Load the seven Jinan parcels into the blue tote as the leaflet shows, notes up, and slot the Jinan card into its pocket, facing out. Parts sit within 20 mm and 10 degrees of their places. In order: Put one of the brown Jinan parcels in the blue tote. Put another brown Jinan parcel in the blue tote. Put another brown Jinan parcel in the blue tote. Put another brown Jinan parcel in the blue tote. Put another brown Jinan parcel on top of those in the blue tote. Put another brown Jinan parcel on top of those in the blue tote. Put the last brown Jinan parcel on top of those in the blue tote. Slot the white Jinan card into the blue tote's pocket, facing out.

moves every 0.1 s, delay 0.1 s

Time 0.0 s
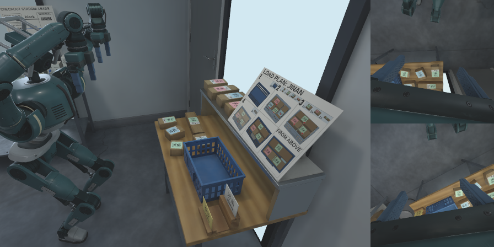C533 R411580437501600500503500600110e363560390 L399579521499600500503500600110e367558579

hold
R500499500 L500499500
R500495500e500495500 L500495500e500495500
R500490500e500490500 L500490500e500490500
R500486500e500485499 L500486500e500485500
R500482500e500482500 L500482500e500482500
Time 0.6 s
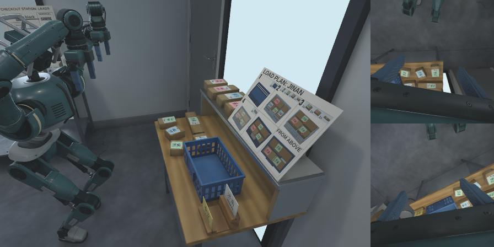C533 R411577437501600500503500600110e363556390 L399575521499600500503500600110e367554579

R500478500e500479501 L500478500e500479499
R500474500e500478503 L500474500e500478497
R500476500e500479502 L500476500e500479498
R500480500e500480500 L500480500e500480500
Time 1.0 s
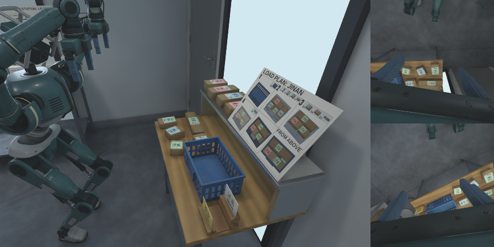C533 R411566437501600500503500600110e363546391 L399565521499600500503500600110e367545578

R500481500e500480499 L500481500e500480501
R500480500e500480499 L500480500e500480500
R500480500e500480500 L500479500e500480500
R500481500e500480500 L500480500e500480500
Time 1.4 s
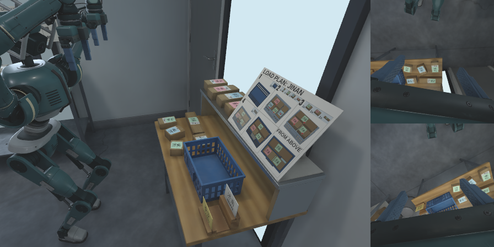C533 R411557437501600500503500600110e363537391 L399556521499600500503500600110e367536578

R500480500e500480500 L500480500e500480500
R500480500e500480500 L500481500e500480500
R500481500e500480500 L500481500e500480501
R500480500e500480500 L500480500e500480500
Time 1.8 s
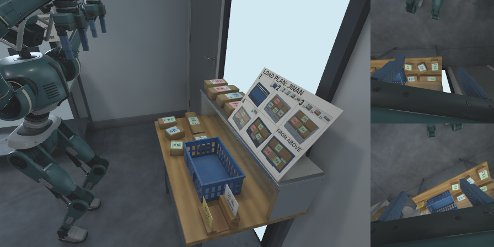C533 R411549437501600500503500600110e363528391 L399547521499600500503500600110e367527578

R500480500e500480500 L500480500e500480500
R500480500e500480500 L500480500e500480500
R500479500e500480500 L500480500e500480500
R500479500e500480500 L500480500e500480500
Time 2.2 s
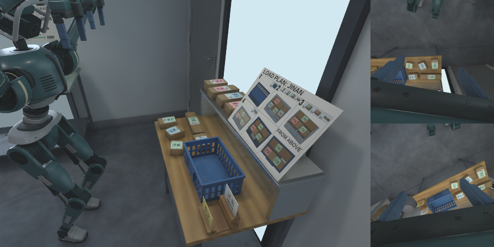C533 R411540437501600500503500600110e363520391 L399538521499600500503500600110e367518578

R500480500e500480500 L500480500e500480500
R500481500e500480499 L500481500e500480500
R500481500e500480499 L500480500e500480500
R500480500e500480500 L500479500e500480500
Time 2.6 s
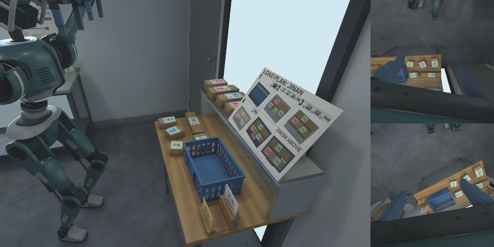C533 R411531437501600500503500600110e363511391 L399530521499600500503500600110e367509578

R500480500e500480500 L500480500e500480500
R500481500e500480500 L500481500e500480501
R500483500e500481499 L500483500e500481502
R500486500e500482497 L500486500e500482503
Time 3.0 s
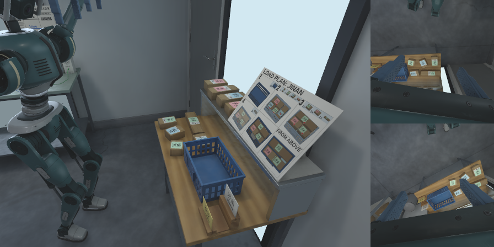C533 R411522437501600500503500600110e363502390 L399521521499600500503500600110e367501578

R500490500e500486498 L500490500e500486502
R500495500e500493499 L500495500e500493501
R500498500
hold
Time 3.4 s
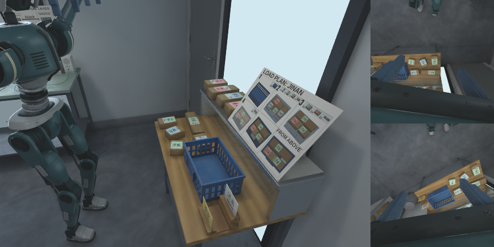C533 R411519437501600500503500600110e363498390 L399518521499600500503500600110e367497579

hold
hold
B503500498
B510500492
B521500484
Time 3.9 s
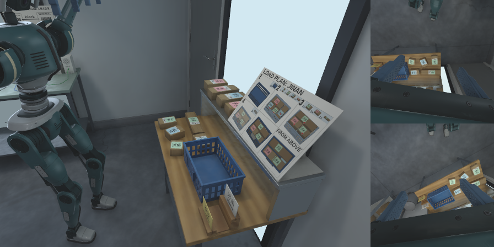C533 R412518437501600500504500600110e364498389 L400517520500600500504500600110e370497579

B531499475
R504501499 B541499468
B548498462
B555498457
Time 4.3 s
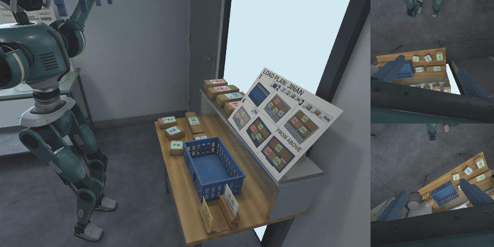C533 R424518427501600499513500599110e371498384 L420517511500600500513500599110e395497572

B560497452
B564497449
B566497447
B566497447
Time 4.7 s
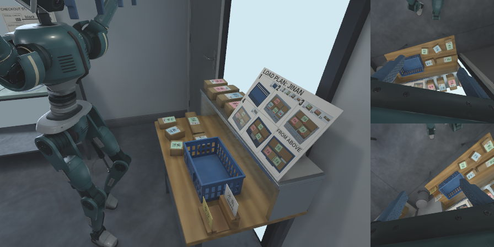C533 R441519409501600499528500596110e383498375 L451517492500600501528500596110e435497557

B565497448
B563497450
B558497454
B552498459
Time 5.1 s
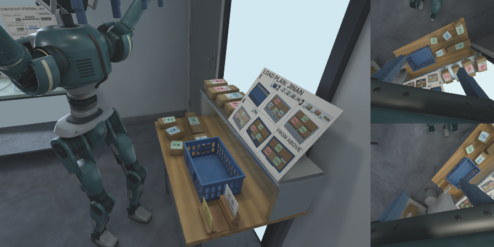C533 R456519388500600499542500591110e392498363 L478518469499600501543500590110e472497535

B545498464
B537499470
B527500478
B517500486
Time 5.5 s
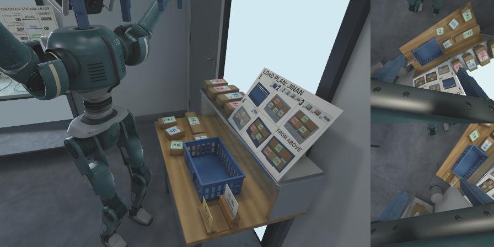C533 R463519374500600500551500586110e397498356 L493518453499600501551499586110e492497520

B508500494
hold
hold
hold
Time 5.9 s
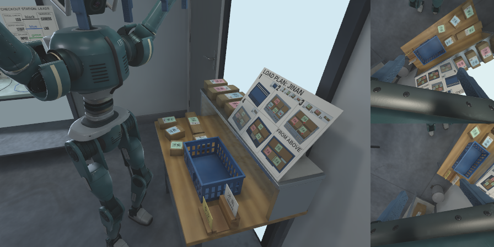C533 R463518373500600499551500586110e398498355 L494517451500600501552500586110e495497518

hold
hold
L507512505500505500500
L515525512500511500497
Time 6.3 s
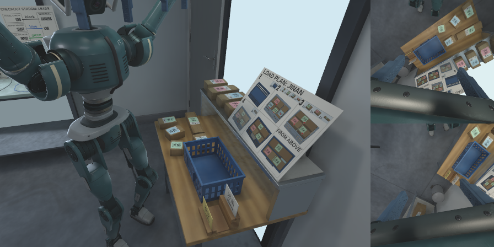C533 R463519373501600499551500586110e398498355 L495519452500600501554500584110e496498519

L523536518500517500500
L528543522500522500495
L530546525500525500500e518535530
L530546526500527500496e513535530
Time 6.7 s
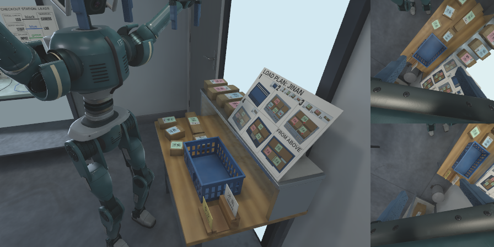C533 R463519373500600499551500586110e398498355 L506537461500600500578500563104e505512530

L531546527500529500500
L531546527500531500497
L531546527500532500500
L531545528501532500496
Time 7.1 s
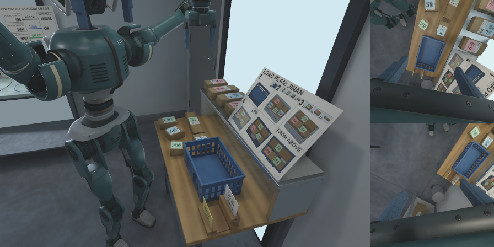C533 R463519373500600499551500586110e398498355 L520557473499600500598501522097e508529543

L531544529501533499500
L532544530500533499500e492527523
L532544530500533500500e490524522
L532544530500533500500e490522519
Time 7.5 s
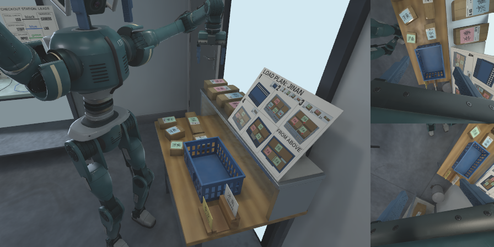C533 R463518373500600499551500586110e398498355 L534577486499600500596501473093e505542553

L532543530500533499500
L532543531500532499500
L532542532500531500500
L533542532500530500500
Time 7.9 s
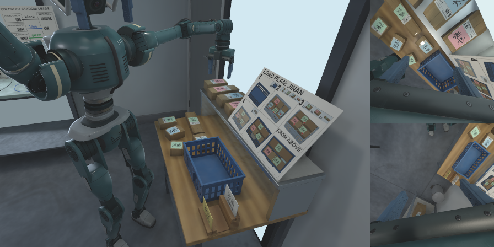C533 R463519373500600499551500586110e398498355 L548596500499600500572501431093e502550558

L533541532500528499500
L532540532500527499500
L532539532500525499500
L531536531500521499500
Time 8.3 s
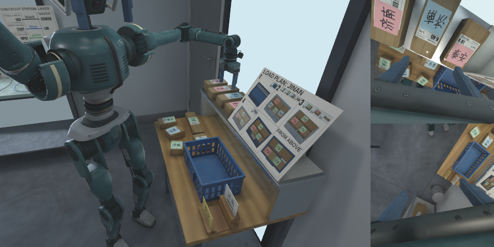C533 R463518373501600499551500586110e398498355 L562614514499600500539501408093e502553559

L526529525500512499500
L519521518500505499500
L511511509
hold
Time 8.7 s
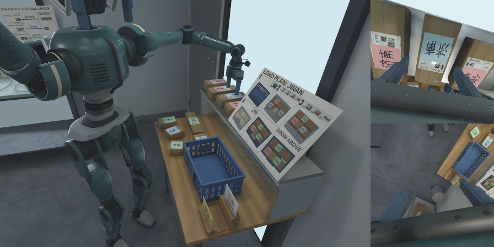C533 R463519373500600499551500586110e398498355 L570624523499600500528500404093e504555556

hold
hold
L501510498e502498496
L502519497
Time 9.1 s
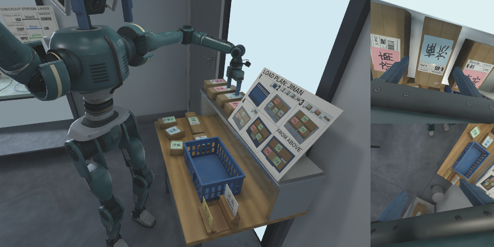C533 R463519373500600499551500586110e398498355 L570626522500600500528500404093e505555556

L502521498
L500520499
L500512500
hold
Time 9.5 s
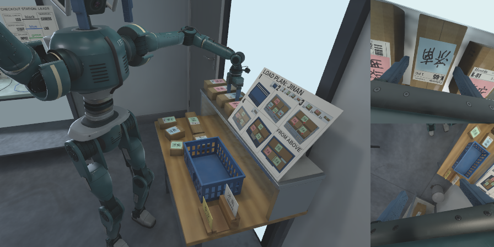C533 R463519373500600499551500586110e398498355 L570634521500600500528500404093e506556554

hold
L500500500500500500469
L500500500
hold
hold
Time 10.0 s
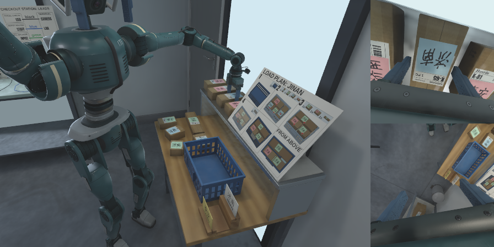C533 R463519373500600499551500586110e398498355 L570634521500600500528500404077e506556554

hold
hold
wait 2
L500486499
L498470498500498500500
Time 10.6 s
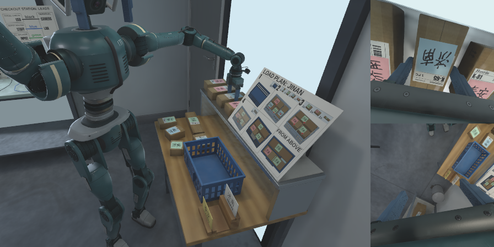C533 R463519373500600499551500586110e398498355 L570632521500600500528500404076e506556554

L491458493500489500500
L482454485500478500500
L473460474500469500500
L467472464500465500500
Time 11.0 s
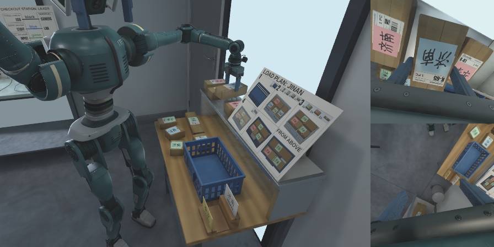C533 R463518373500600499551500586110e398498355 L563613515501600500555500417076e502553559

L465486458500464500500e500494499
L467497455499463501500
L470504453499462501500
L474509454500462501500
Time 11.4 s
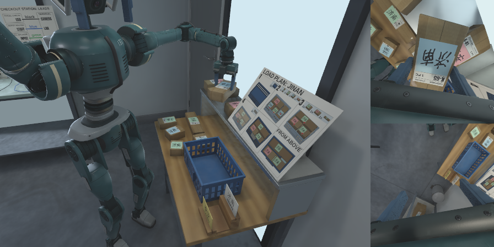C533 R463518373500600499551500586110e398498355 L549611496500600500591500459076e504551556

L478512454500462500500
L480514455499462500500e519495474
L483516455499463499500e520492469
L486517455500463499500e520495467
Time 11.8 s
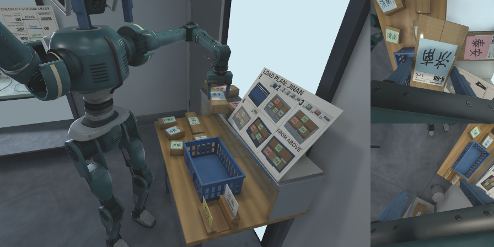C533 R463519373500600499552500586110e398498355 L540617476500600500599500515076e512549545

L489517455500462500500e520500463
L491518455499462500500e518501461
L493520455499462499500
L494521455499462499500
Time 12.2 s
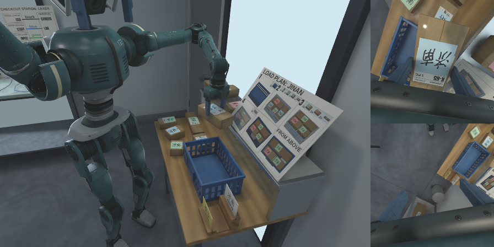C533 R463519373500600499551500586110e398498355 L536625456500600501575499566076e521549527

L496521453499462499500
L499522452499463499500
L501524450499463499500e505514447
L503526450499463499500e502514446
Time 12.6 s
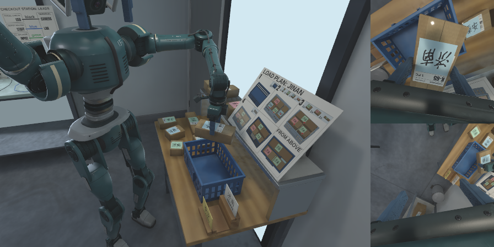C533 R463518373500600499551500586110e398498355 L535636435500600501527499596076e525555505

L505527451499465499500e496519447
L507527454499469499500e492523449
L507524464499476499500e490519461
L506520476499483499500
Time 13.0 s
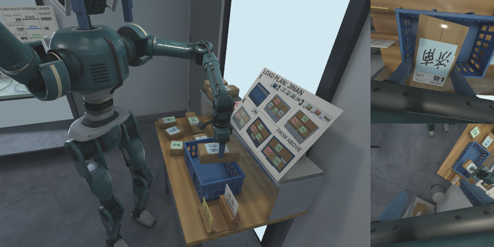C533 R463519373500600499551500586110e398498355 L536648416500600501482499598076e522564484

L504511489499491499500
hold
hold
hold
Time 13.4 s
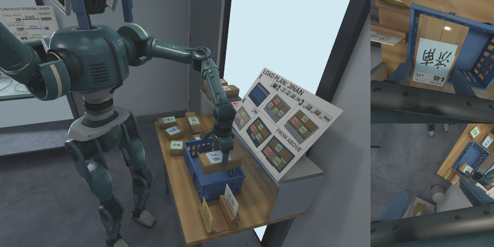C533 R463519373500600499551500586110e398498355 L537651413500600500474500596076e520566480

L501499500
hold
L499502499
L495507497
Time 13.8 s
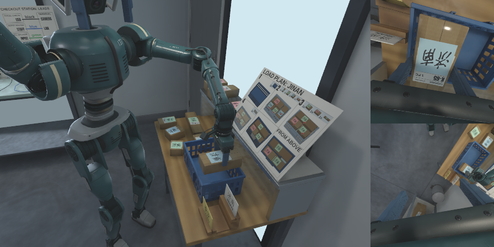C533 R463519373500600499551500586110e398498355 L537651413500600500474500597076e520566480

L495507496
L497503498
L500507500
L500518501
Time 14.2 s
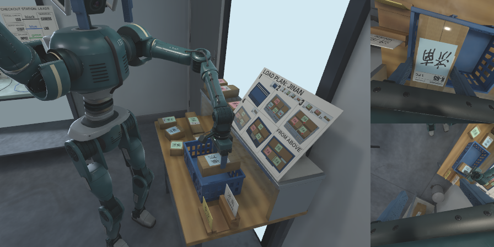C533 R463519373500600499551500586110e398498355 L536655412500600500474500596076e520568479

L500529500
L500536500
L501539500
L501540500e487524485
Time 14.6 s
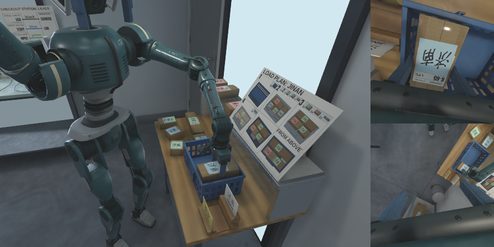C533 R463519373500600499551500586110e398498355 L536670412500600500474500596076e516579475

L500535500
L500526500
L501519500
L501515499
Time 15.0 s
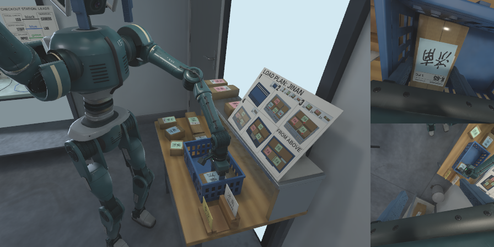C533 R463518373500600499551500586110e398498355 L536683412500600500473500596076e510587470

L500510500
L500504500
hold
hold
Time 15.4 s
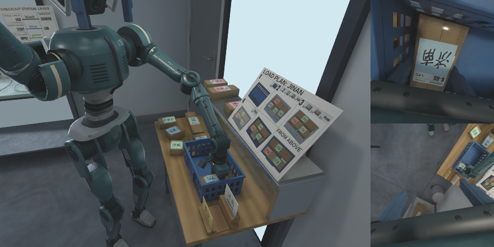C533 R463518373500600499551500586110e398498355 L536685412499600499473500596076e508589469

hold
L500501500501500499514
L500501500500500498507
L500499501495500497500
L501496501488501496500
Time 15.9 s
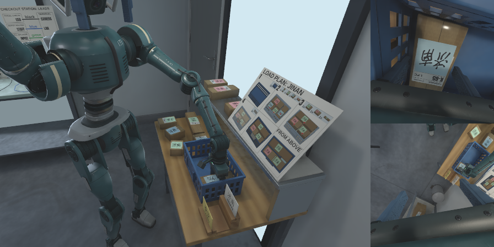C533 R463519373500600499551500586110e398498355 L536685412501600496473504596083e510588472

L500494501485501496500
L499494501484500496500
L499495500484500496500
L500495499486500496500
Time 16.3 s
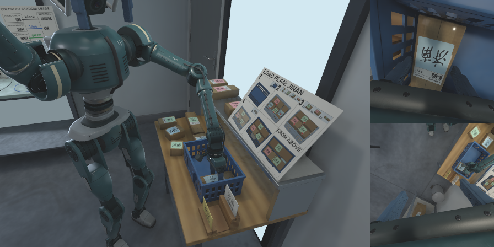C533 R463519373500600499551500586110e398498355 L536683412508596473475528592083e517585486

L501496495491500498500
L501499492496501499489e499499499
L501501493e498501494
L502501495499500500487e499501496
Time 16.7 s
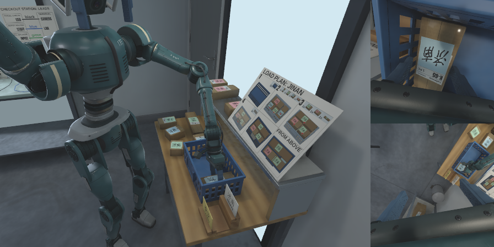C533 R463518373500600499551500586110e398498355 L536682410510593465476537590072e518585488

L501502497
L501501497
L500501498
L500501499
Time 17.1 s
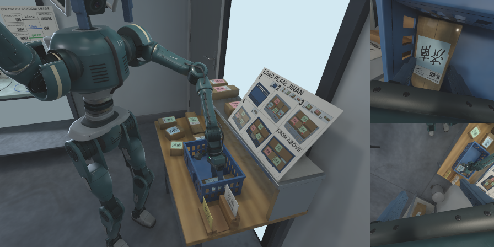C533 R463518373500600499551500586110e398498355 L537682409510593464476537590066e517585487

hold
hold
L499488505
L498473512501500501500
L502462523509499502500
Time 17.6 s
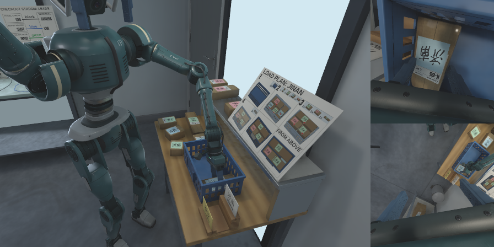C533 R463519373500600499551500586110e398498355 L536678410510593464476537590065e520581491

L505457533517499505507e511463513
L507456541521499507500e509462511
L508458547521499507510e507467514
L509460550516499505500e505471526
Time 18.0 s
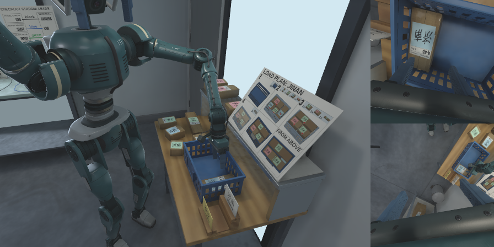C533 R463519373500600499551500586110e398498355 L539660425504599488473513596077e524566497

L511461551509499503506e504473535
L511464551504499502500
L510467552502499502506
L511468553
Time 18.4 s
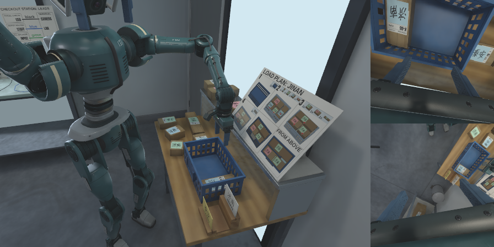C533 R463519373500600499552500586110e398499355 L544644447501600499472501596089e524555516

L511470554501499501505
L511473555e484487548
L511475556
L510478557500499501500
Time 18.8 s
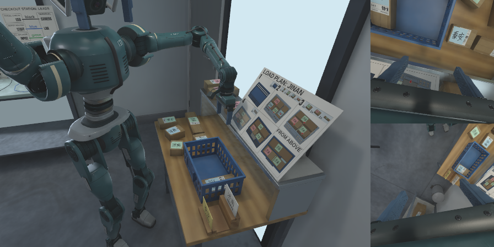C533 R463518373500600499551500586110e398498355 L549631471501600500471500596096e517550538

L510480558
L510483558
L510486559
L510489559501499500500
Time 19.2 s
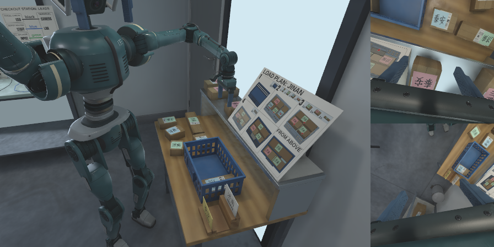C533 R463519373500600499551500586110e398498355 L554622496500600500470500596096e505552555

L509492560
L509496561
L509500561500500500500
L508505559
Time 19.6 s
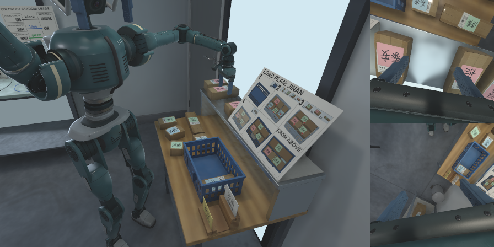C533 R463519373500600499551500586110e398498355 L558619523501600500470500595096e494556565

L507508555
L504510545
L503510533
L502506517
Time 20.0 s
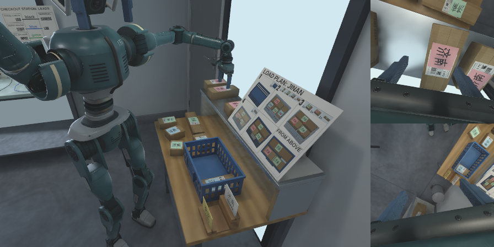C533 R463518373500600499551500586110e398498355 L561623545500600500470500595096e489558569

hold
L500501500
hold
L500502500
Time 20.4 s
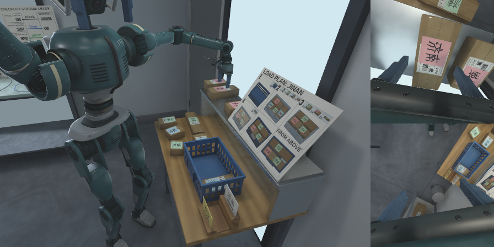C533 R463519373500600499551500586110e398498355 L561624548501600500470500595096e489558569

L501509500500499500500
L502516499
L502520500
L501519500
